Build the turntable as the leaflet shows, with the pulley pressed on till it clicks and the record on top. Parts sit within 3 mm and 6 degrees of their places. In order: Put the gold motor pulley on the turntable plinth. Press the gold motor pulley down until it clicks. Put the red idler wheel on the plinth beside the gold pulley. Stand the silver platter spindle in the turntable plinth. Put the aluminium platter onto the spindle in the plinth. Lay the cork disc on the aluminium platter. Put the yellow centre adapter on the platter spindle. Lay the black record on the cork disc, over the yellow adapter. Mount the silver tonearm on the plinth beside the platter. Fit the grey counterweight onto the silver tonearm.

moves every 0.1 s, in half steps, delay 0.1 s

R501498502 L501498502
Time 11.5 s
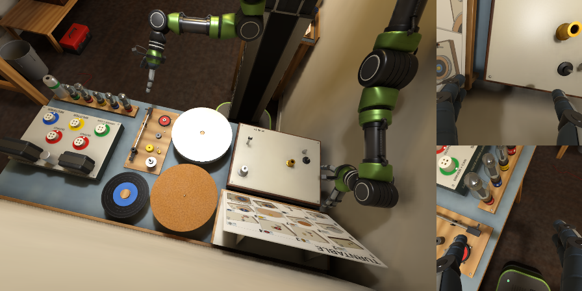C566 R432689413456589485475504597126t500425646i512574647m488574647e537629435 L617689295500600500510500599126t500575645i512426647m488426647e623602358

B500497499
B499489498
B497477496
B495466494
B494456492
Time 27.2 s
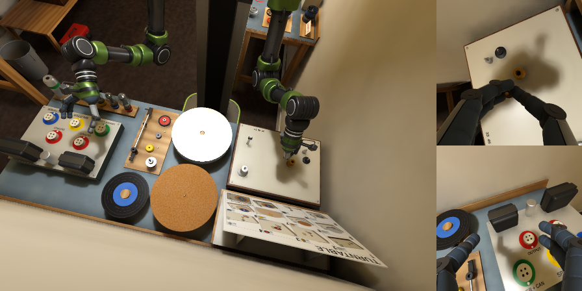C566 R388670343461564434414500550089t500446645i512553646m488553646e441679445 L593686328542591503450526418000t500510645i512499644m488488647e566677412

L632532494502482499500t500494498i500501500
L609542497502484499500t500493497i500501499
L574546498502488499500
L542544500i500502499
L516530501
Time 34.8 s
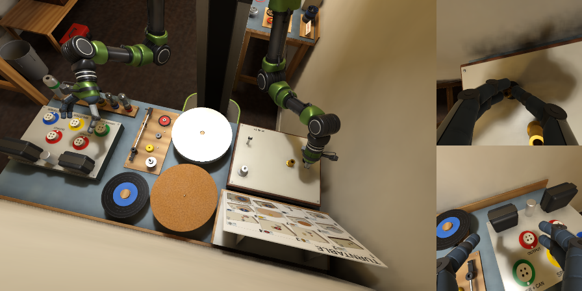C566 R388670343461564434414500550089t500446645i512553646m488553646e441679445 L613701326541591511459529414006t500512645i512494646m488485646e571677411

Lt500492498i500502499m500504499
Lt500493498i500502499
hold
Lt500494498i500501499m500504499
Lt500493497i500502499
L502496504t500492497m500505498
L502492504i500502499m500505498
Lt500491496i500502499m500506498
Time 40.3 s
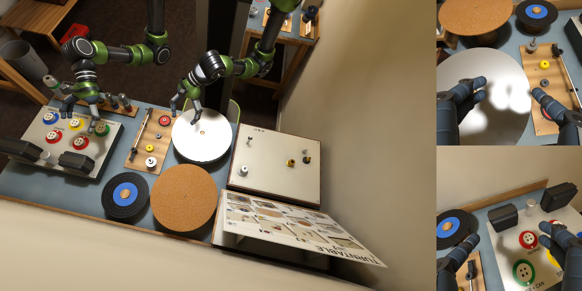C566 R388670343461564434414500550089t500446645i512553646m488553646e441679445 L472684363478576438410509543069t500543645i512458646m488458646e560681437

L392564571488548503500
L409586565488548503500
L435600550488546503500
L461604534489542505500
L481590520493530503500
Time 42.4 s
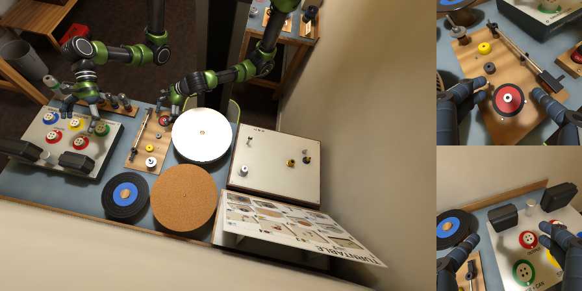C566 R388670343461564434414500550089t500446645i512553646m488553646e441679445 L450712378451568445436514575069t500543645i512458646m488458646e563681439

L504540503
L503528501
hold
hold
Lt500496500i500504500m500504500
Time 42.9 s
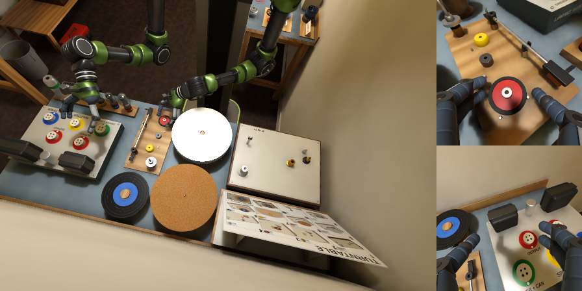C566 R388670343461564434414500550089t500446645i512553646m488553646e441679445 L451718378450568446436513575069t500543645i512458646m488458646e564681439

L503502501500500500500t500493500i500507500m500507500
Lt500495500i500503500m500503500
Lt500490499i500506499m500507499
Lt500487498i500509499m500510499
hold
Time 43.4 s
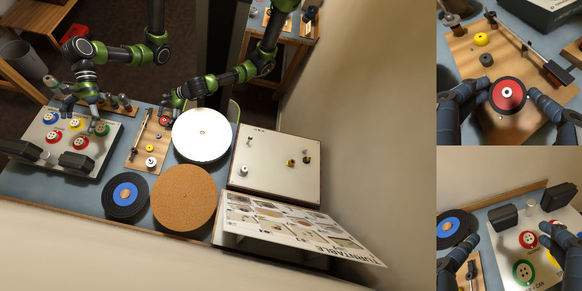C566 R388670343461564434414500550089t500446645i512553646m488553646e441679445 L451718378450568446436513575054t500535645i512466646m488463646e564681439

Lt500487498i500510499m500513499
Lt500487498m500514498
L504498503i500506499m500515498
L504490503t500487498m500516498
L504482503i500503500
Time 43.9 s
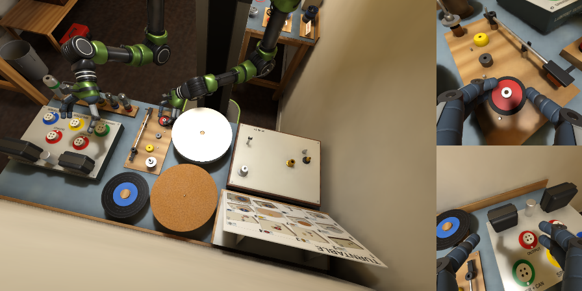C566 R387670343461564434414500550089t500446645i512553646m488553646e441679445 L451718378450568446435513575046t500532645i512476645m488463647e564681439

L503476501
L503476501t500490498i500501500m500516498
Lt500493499i500499501m500515498
Lt500495499i500497501m500513498
Lt500496500i500496501
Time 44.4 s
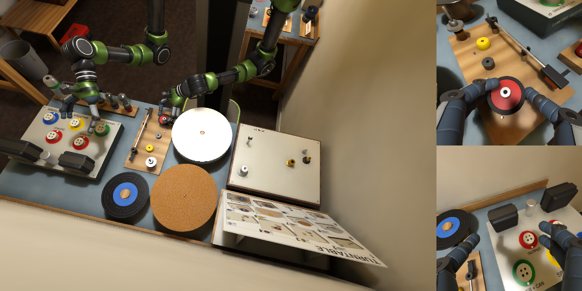C566 R388670343461564434414500550089t500446645i512553646m488553646e441679445 L451714378451568446436513575045t500531645i512476645m488461647e564681439

L501496502t500496500m500511499
Li500497500
Lt500494499i500499500m500512499
Lt500492498m500512498
L503496501t500491498i500502500m500513498
L502478499500496500500
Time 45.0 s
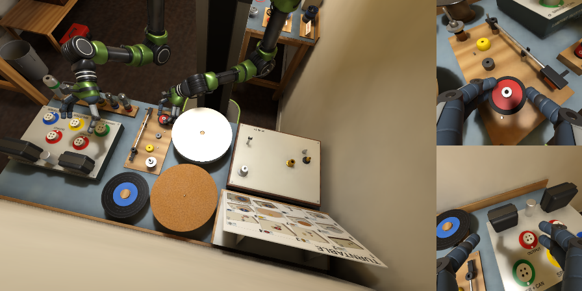C566 R388670343461564434414500550089t500446645i512553646m488553646e441679445 L451714378451568446436513575048t500533645i512473646m488463647e564681439

L503456496500492500500
L503424492500488500500m500512498
L504400485500484500500
L512380474500480500500t500494499i500499500m500511498
L520370462500478500500i500498500
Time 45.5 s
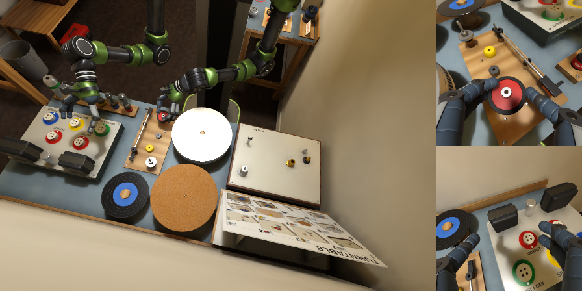C566 R388670343461564434414500550089t500446645i512553646m488553646e441679445 L451702376454568443431513571047t500532645i512475646m488462647e561681438

L538374445498476501500
L556388432498476501500m500512498
L579410423500474500500t500492498i500501499m500513498
L597430419500474500500t500491498i500502499m500514498
L612450419500474500500t500490498m500515498
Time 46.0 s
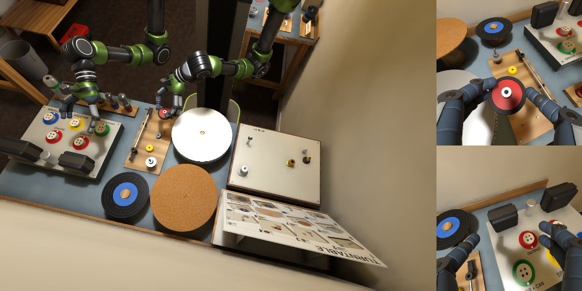C566 R387670343461564434414500550089t500446645i512553646m488553646e441679445 L461680364464568436420513559047t500532645i512474645m488462647e556681434

L621466424498476501500i500502500
L628478429497476499500
L632488434499476498500
L634494437499476498500t500491498m500514498
L637500443500474500500t500492498i500499500m500513498
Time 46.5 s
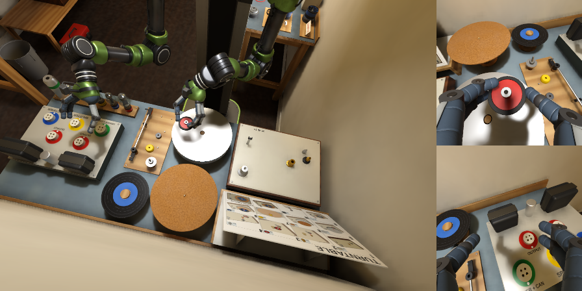C566 R388670343461564434414500550089t500446645i512553646m488553646e441679445 L485674348475568431412513545046t500532645i512476645m488462647e560681436

L638504446498474501500t500493499
L640508450500474500500i500498500
L642510454499476498500i500499500m500514498
L642512458499476498500t500491498
L643514462499476498500i500501500m500515498
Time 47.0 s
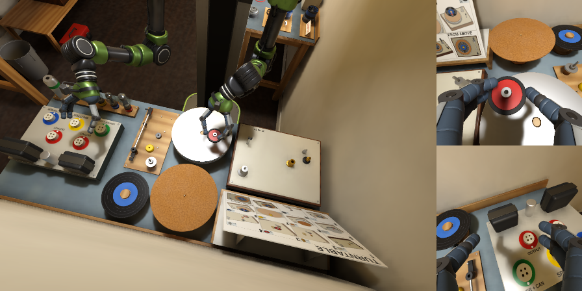C566 R388670343461564434414500550089t500446645i512553646m488553646e441679445 L513675337486568428405513530047t500532645i512475645m488462647e563681442

L643514466499474498500
L645516470500474500500
L645518474500474500500
L646520478499474498500
L646520482499476498500
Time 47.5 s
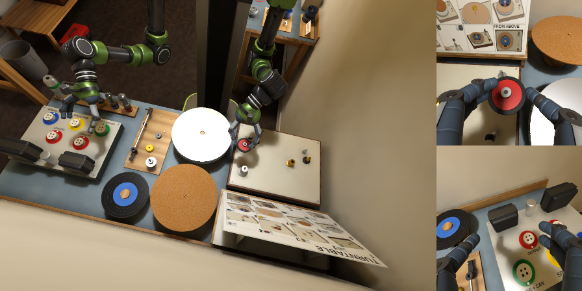C566 R388670343461564434414500550089t500446645i512553646m488553646e441679445 L542679330499568426402513514046t500532645i512475645m488462647e561681444

L645520485499476498500
L647520489499476498500
L647520493500474500500
L648522499500474500500
L647524508500474500500
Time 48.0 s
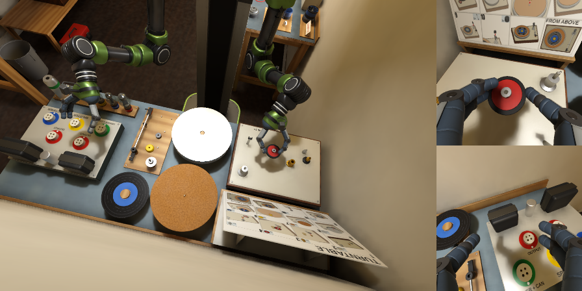C566 R388670343461564434414500550089t500446645i512553646m488553646e441679445 L572683327511568427401513497046t500532645i512475645m488462647e560681442

L646524515499476498500
L642524526499476498500
L639526537499476498500
L621528547500476500500
L599530555500480500500
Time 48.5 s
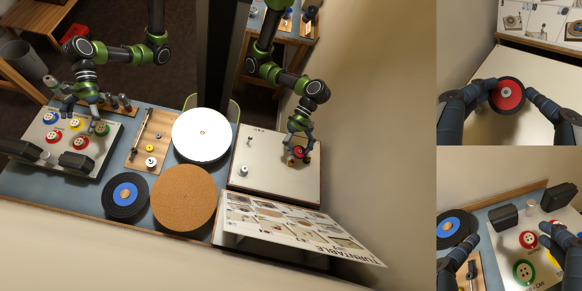C566 R388670343461564434414500550089t500446645i512553646m488553646e441679445 L601688331523567429403513481046t500532645i512475645m488462647e560681440

L563534545500486500500
L534536530
L513526514
hold
hold
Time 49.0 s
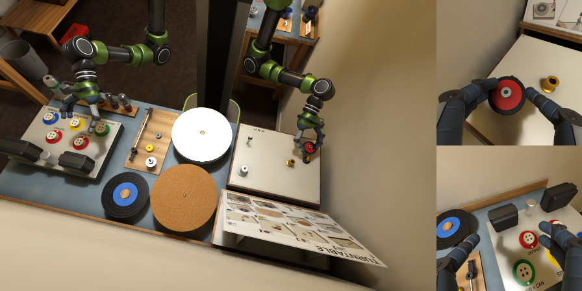C566 R388670343461564434414500550089t500446645i512553646m488553646e441679445 L611695338528567431404513474046t500532645i512476645m488462647e558681442

hold
L501500502
L501500502500498500500
hold
hold
hold
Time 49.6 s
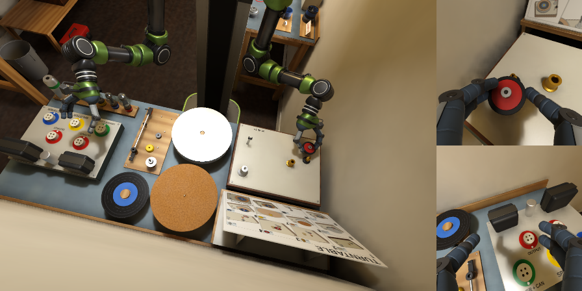C566 R388670343461564434414500550089t500446645i512553646m488553646e441679445 L611695338529567432405513473046t500532645i512476645m488462647e557681442

hold
L497502499501500497500
L497506499
L497510499t500492499
L498512501
L498514501
L499514503t500492499
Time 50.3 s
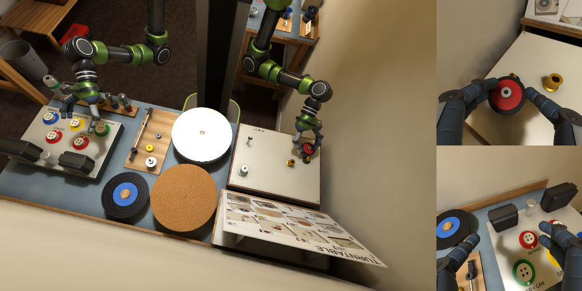C566 R388670343461564434414500550089t500446645i512553646m488553646e441679445 L611697338529567432405514473046t500532645i512476645m488463647e557681443

L501514502m500513498
L501514502i500499501
L501514502t500493499
L501510502i500499500m500512498
Lt500494499i500499500
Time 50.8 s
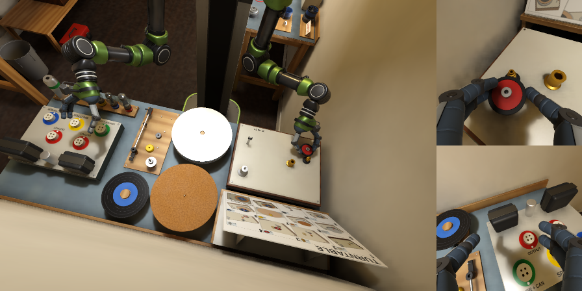C566 R388670343461564434414500550089t500446645i512553646m488553646e441679445 L611700338529567432405514473047t500532645i512474646m488463647e556681444

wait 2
Lt500493499m500513498
Lt500492499
Lt500496499m500507499
Lt500499500m500501500
Lt500501500i500499500m500499500
Lt500503500i500497500m500497500
Lt500504500i500495500m500497500
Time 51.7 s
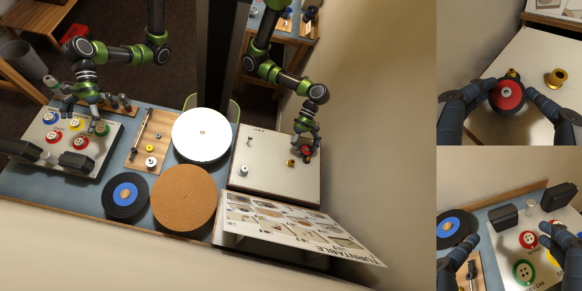C566 R388670343461564434414500550089t500446645i512553646m488553646e441679445 L611700338529567432405514473050t500534645i512474646m488461647e556681444

Lt500508500i500489500m500493500
Li500488501m500495500
Lm500499500
Lm500503500
Li500497500
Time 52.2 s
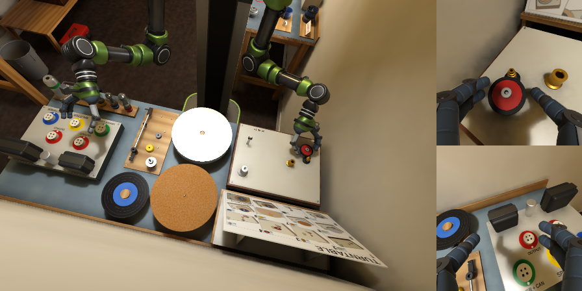C566 R388670343461564434414500550089t500446645i512553646m488553646e441679445 L611700338529567432405514473066t500542645i512460647m488456647e556681444

L498492501t500502500i500497500m500501500
L496474502
L485454500500504500500t500495500i500505500m500505499
L457442498499510498500t500495500i500505500
L425444495499516498500t500495500i500505500m500505500
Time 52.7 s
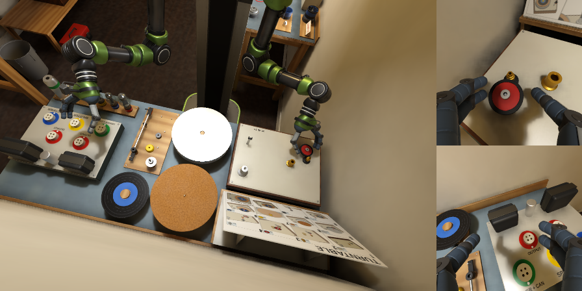C566 R388670343461564434414500550089t500446645i512553646m488553646e441679445 L609695337528567432404514475061t500540646i512462647m488461646e557681443

L393454493497520499500t500499500i500501500m500501500
L372466491498522501500t500494499i500504499m500504500
L359476491498524501500t500498500i500501500m500501500
L356482490498526501500t500493499i500505499m500505499
L354486491497528499500t500501500i500501500m500501500
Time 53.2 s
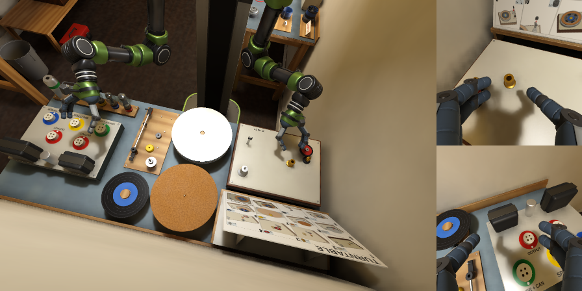C566 R388670343461564434414500550089t500446645i512553646m488553646e441679445 L584688335519567428402515489053t500535645i512465646m488465646e556680449

L354490491497528499500
L354492489498526501500
L354494489498526501500
L354494489498526501500
L354494489496526502500
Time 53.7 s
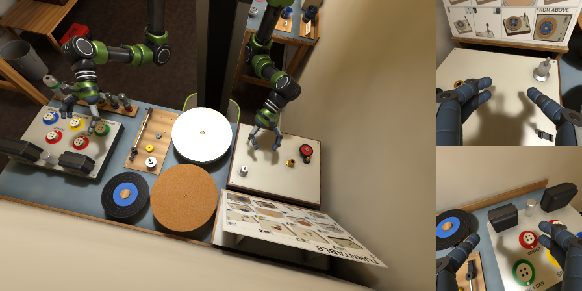C566 R388670343461564434414500550089t500446645i512553646m488553646e441679445 L554687333506566425401516506053t500536645i512466646m488465646e560680453

L354494489498526501500
L354496489498528501500
L354498489498528501500
L354498489498528501500
L354500491498526501500
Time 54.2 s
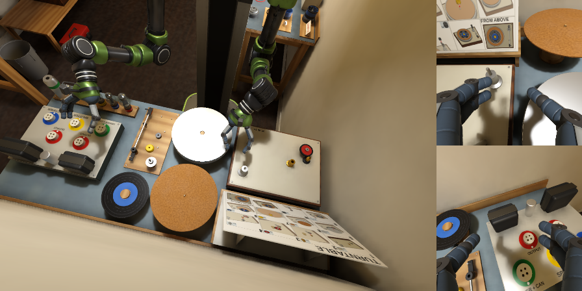C566 R388670343461564434414500550089t500446645i512553646m488553646e441679445 L524686330492565424404516523054t500536645i512466646m488465646e563681446

L354500491498526501500
L354502489498526501500
L354502489498526501500
L354504489498526501500
L354506489498526501500
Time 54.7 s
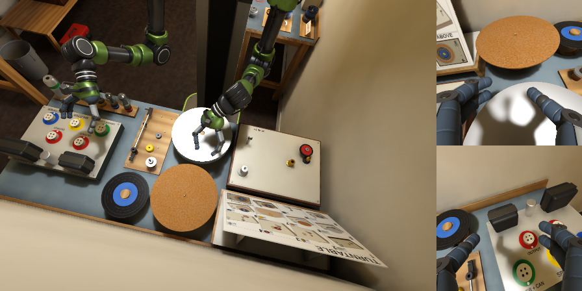C566 R388670343461564434414500550089t500446645i512553646m488553646e441679445 L495687327480564426410517539054t500536645i512466646m488465646e559681433

L354508489498526501500
L354512489498528501500
L355514488498528501500
L358522489498526501500
L361530490498526501500
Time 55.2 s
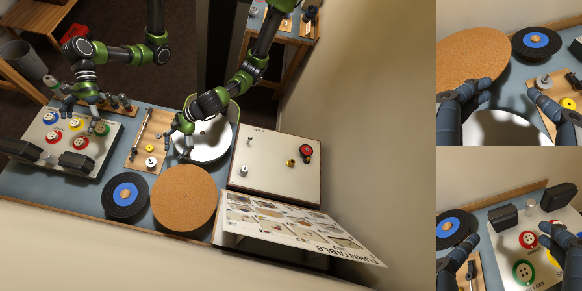C566 R388670343461564434414500550089t500446645i512553646m488553646e441679445 L465690325467563430418518555054t500536645i512466646m488465646e547678420

L372544491498526501500
L393558493498524501500
L425566495498520501500
L456560496
L482546500500506500500
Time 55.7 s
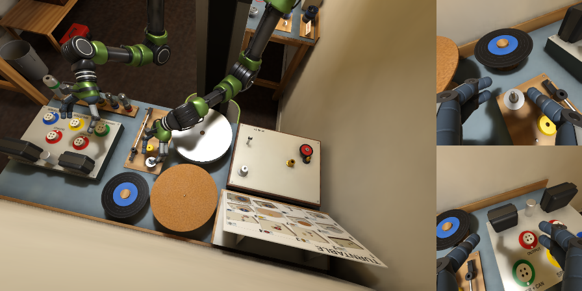C566 R387670343461564434414500550089t500446645i512553646m488553646e441679445 L444701323457562435427518566054t500536645i512466646m488465646e538674412

L496526500
L501512502
hold
hold
hold
L503514501
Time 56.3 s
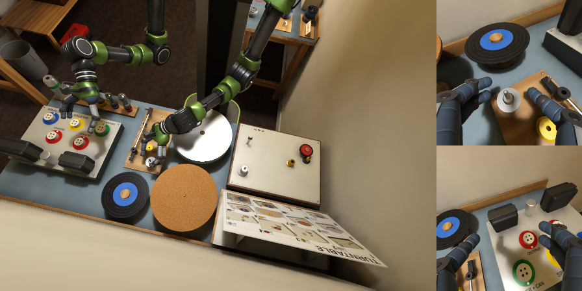C566 R387670343461564434414500550089t500446645i512553646m488553646e441679445 L443704323456563435428518567054t500536645i512466646m488465646e538674411

L505530502
L505540502
L504540503
L503528501
hold
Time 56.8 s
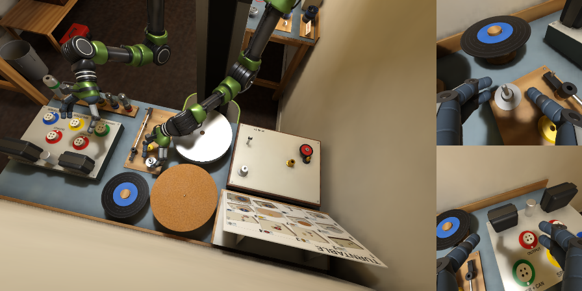C566 R388670343461564434414500550089t500446645i512553646m488553646e441679445 L443710323456563435428518566054t500536645i512466646m488465646e538674412

hold
Lt500496500i500504500m500504500
Lt500488500i500511500m500511500
Lt500497500i500502500m500502500
Lt500499500i500502500m500502500
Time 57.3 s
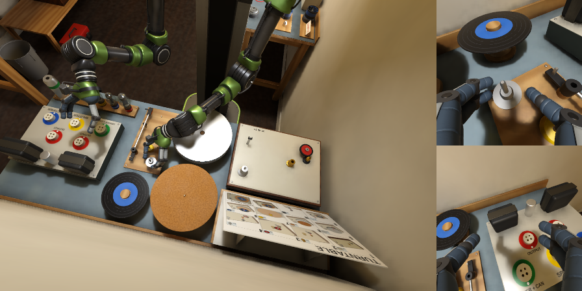C566 R388670343461564434414500550089t500446645i512553646m488553646e441679445 L443712323456563435428518567042t500530645i512472646m488471647e538674412

Lt500499500i500500501m500501500
Lt500493499i500505499m500506499
Lt500488497i500509498m500509498
Lt500487497i500510498m500511498
L502496504
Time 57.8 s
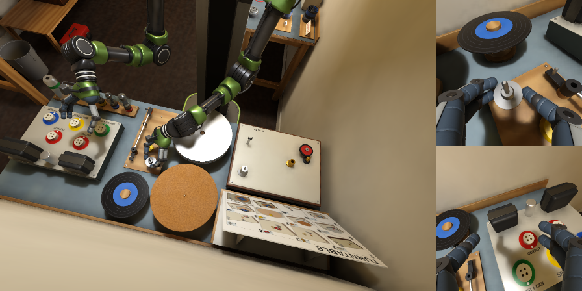C566 R387670343461564434414500550089t500446645i512553646m488553646e441679445 L443712323456563435428518567035t500526644i512477645m488471647e538674412

L501484502i500505499m500514497
L501470502t500490497i500504499m500516496
L503454501t500490498m500517496
L503446501
L503450501
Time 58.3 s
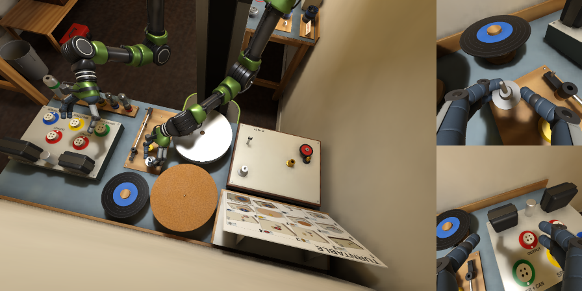C566 R387670343461564434414500550089t500446645i512553646m488553646e441679445 L443707323456563435428518567030t500524645i512484644m488470647e538674412

L504458503
hold
L504486503
hold
L503496501
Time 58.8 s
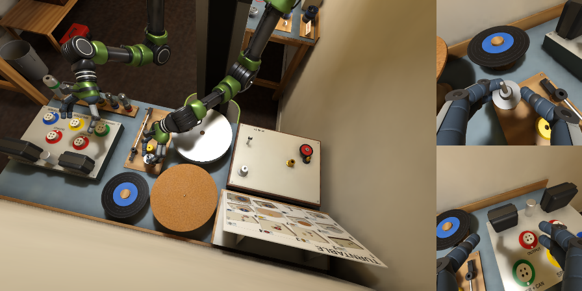C566 R387670343461564434414500550089t500446645i512553646m488553646e441679445 L443701323456563435428518567030t500524645i512484644m488470647e538674411

hold
hold
L510478502500498500500
L521460501500494500500
L546438503501490502500
L570428503501486502500
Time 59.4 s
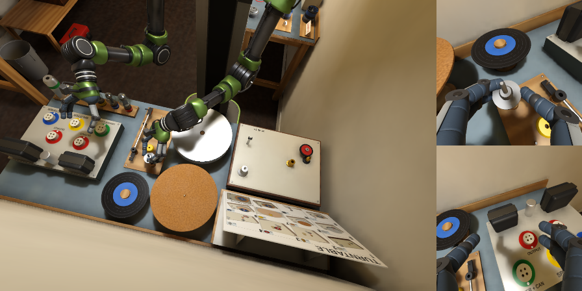C566 R387670343461564434414500550089t500446645i512553646m488553646e441679445 L446696323458563434426518565030t500524645i512484644m488470647e539674412

L601428504500482500500
L623436502500478500500
L639450504500478500500
L645460503500478500500
L649470503500478500500
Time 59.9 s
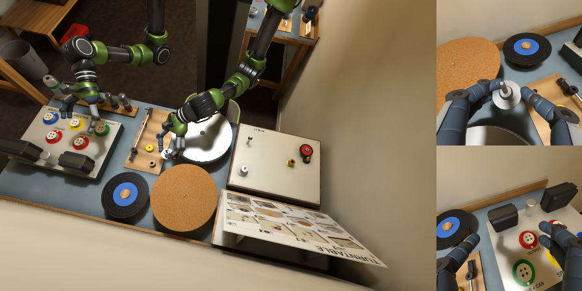C566 R388670343461564434414500550089t500446645i512553646m488553646e441679445 L469685323467563430418517555030t500524645i512484644m488470647e548678419

L651476502502476499500
L651482502502476499500
L651484502502476499500
L651486502500478500500
L651488502499478498500
